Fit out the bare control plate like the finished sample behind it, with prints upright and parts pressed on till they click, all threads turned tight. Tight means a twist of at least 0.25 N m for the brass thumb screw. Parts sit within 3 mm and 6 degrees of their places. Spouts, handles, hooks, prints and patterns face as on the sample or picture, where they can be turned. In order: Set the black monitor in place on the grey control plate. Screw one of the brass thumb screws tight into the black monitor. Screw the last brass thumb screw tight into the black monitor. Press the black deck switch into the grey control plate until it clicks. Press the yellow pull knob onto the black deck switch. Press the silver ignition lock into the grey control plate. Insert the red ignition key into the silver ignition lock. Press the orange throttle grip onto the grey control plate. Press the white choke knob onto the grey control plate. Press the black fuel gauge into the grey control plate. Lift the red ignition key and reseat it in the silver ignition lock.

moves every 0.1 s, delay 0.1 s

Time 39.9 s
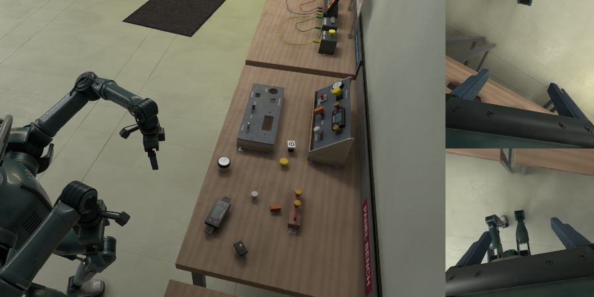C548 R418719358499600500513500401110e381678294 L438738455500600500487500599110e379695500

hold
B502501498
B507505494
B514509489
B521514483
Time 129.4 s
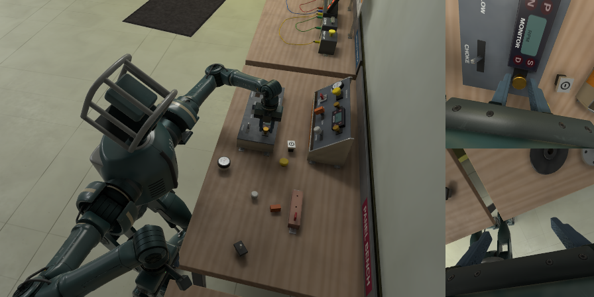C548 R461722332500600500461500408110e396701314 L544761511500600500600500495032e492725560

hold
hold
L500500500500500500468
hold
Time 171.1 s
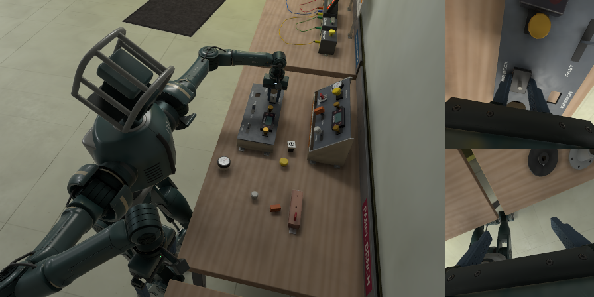C548 R461702331500600500461500408110e396681314 L558766568500600500403500523030e484707564

L501514499
L501517499500501500500
hold
hold
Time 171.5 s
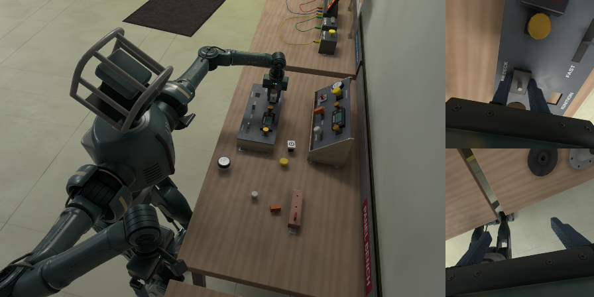C548 R460702331500600500461500408110e396681314 L558767568501600501403500523031e484707564

L501515500
hold
L501514500
L501509500
L501504500
L501500500
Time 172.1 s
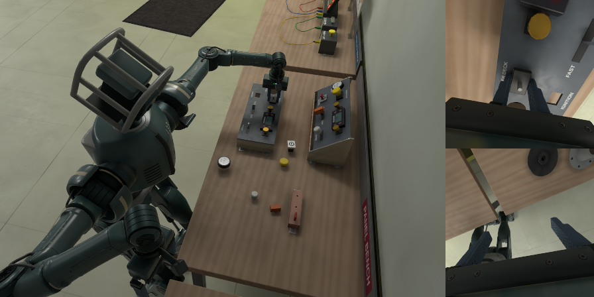C548 R461702331500600500461500408110e396681314 L558767568501600501403500523030e484707564

L501497500
R500500500
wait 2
L500499500500500500500
hold
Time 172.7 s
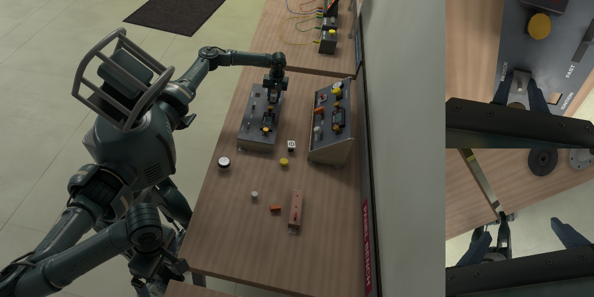C548 R461702332500600500461500408110e396681314 L558767568501600501403500523030e483707564

hold
hold
L500500500
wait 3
L500500500500500500512
hold
hold
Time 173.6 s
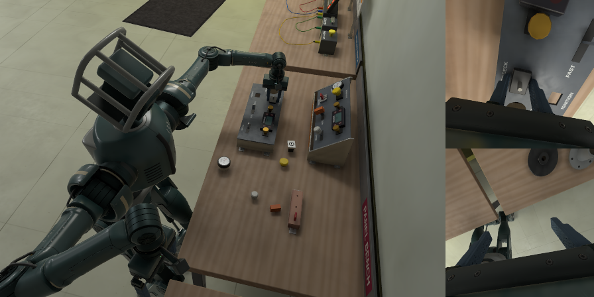C548 R461702332500600500461500408110e396681314 L558767568501600501403500523042e483707564

hold
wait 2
L500491500
L501481499500500500513
L501473495
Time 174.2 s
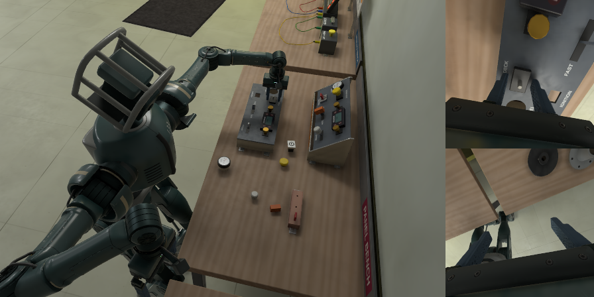C548 R461702332500600500461500408110e396681314 L558763568501600501403500523047e483707564

L501470487
L502478471
L502488456
L502495448
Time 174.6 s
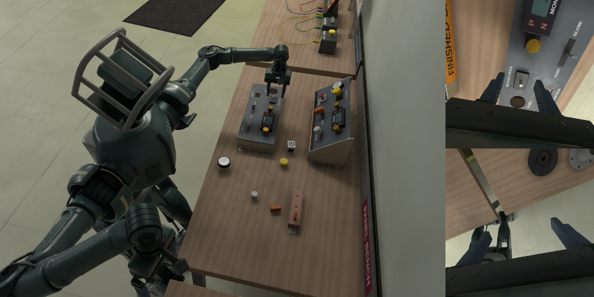C548 R461702332500600500461500408110e396681314 L559753556501600501403501523055e485706563

L502499446
L502501447
L502502448
L502502447
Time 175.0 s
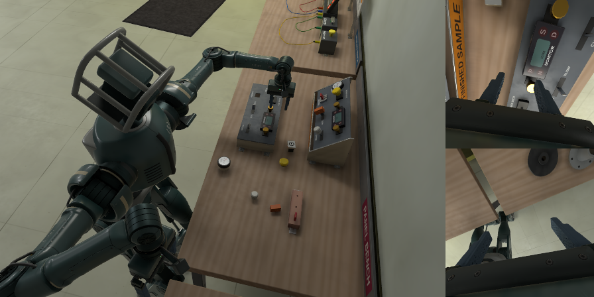C548 R461702332500600500461500408110e396681314 L560753533501600501403500523055e491706561

L502502447
L503501447
Re501500500 L503501447e526497483
L502502447e526495480
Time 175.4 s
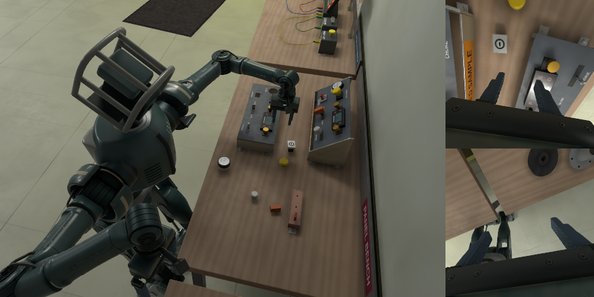C548 R461702332500600500461500408110e396681314 L561754510500600501403500523055e501706554

L502502447499500500500
L502505448
L502510451
L502518460
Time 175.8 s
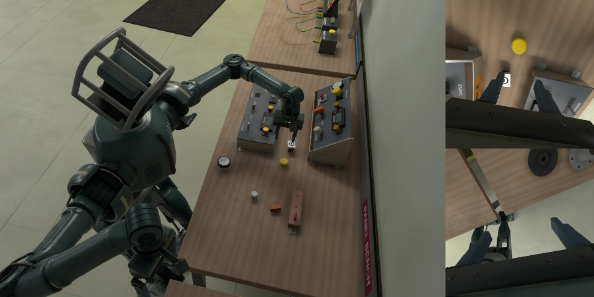C548 R461702332500600500461500408110e396681314 L562756487500600500403500523055e513705544

L501524472
L500524486
L500519495
L500510500
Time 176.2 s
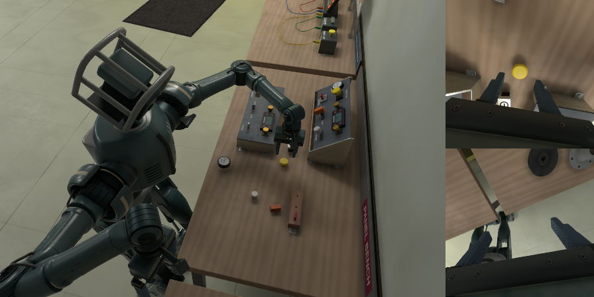C548 R461702332500600500461500408110e396681314 L562765480500600500403500523055e517708539

hold
L500500500
hold
L500501500
L500507501
L500513502
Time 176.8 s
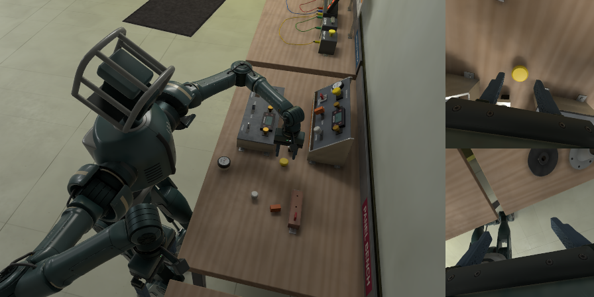C548 R461702332500600500461500408110e396681314 L562767480500600500403500523055e517708539

L500520502
L500523501500500501500
L500520500
L500514500
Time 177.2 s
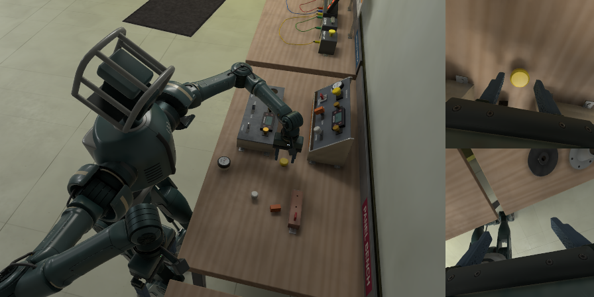C548 R461702332500600500461500408110e396681314 L562775480499600500403499523055e517711539

L500507500
L500502500
L500500500
L500500500500500500460
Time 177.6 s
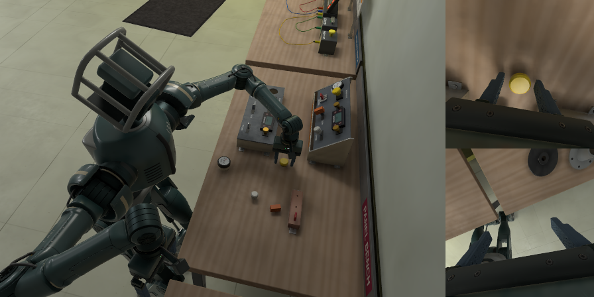C548 R461702332500600500461500408110e396681314 L562778480499600500403499523055e517712538

L500500500500500500460
L500500500500500500460
L500500500500500500460
L500500500500500500490
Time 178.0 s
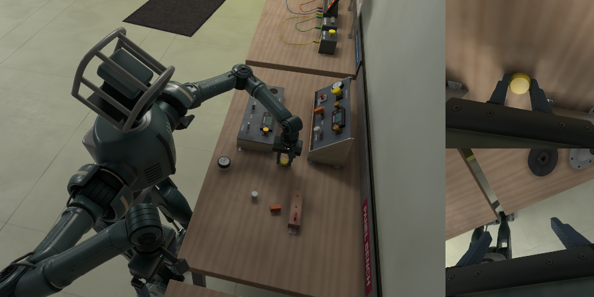C548 R461702332500600500461500408110e396681314 L562778480499600500403499523036e517712538

L500500500500500500490
L500500500500500500490
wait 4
L500493500
L500484501
L500476508
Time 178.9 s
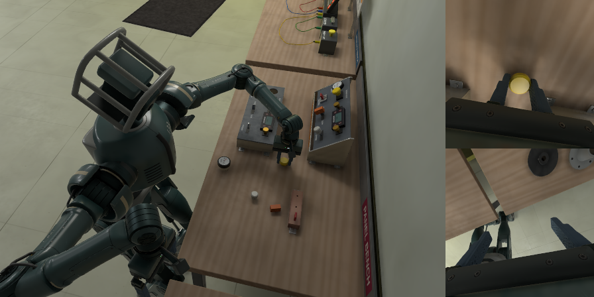C548 R461702332500600500461500408110e396681314 L562775480499600500403499523035e517711539

L499473517
L499475530
L498479542500500500500
L498483548
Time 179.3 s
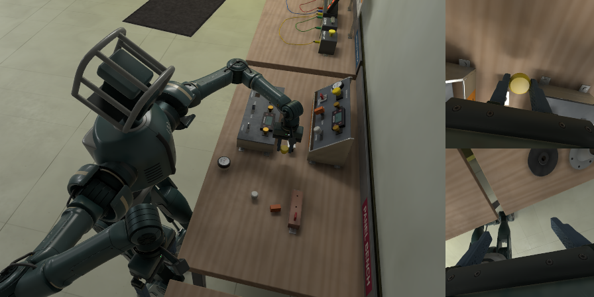C548 R461702332500600500461500408110e396681314 L562764493500600500403500523035e510708547

L498486550
L498488550
L499488550
L498488550
